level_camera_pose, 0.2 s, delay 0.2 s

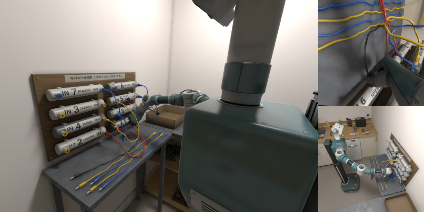R -170 414 973, -43 69 59, -39 44 -81, 0, tips 16 41 125, 17 51 125, 7 45 62, -10 43 56, -22 42 51. Base. Camera 505, 1 27 96, 100 -5 0
R458603493457569559461544419000t500500500i500500500m500500500r500500500l500500500 B500500500

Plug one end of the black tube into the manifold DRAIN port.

R455602494456568559461544419000t502531485i505473485r499499500l501500501
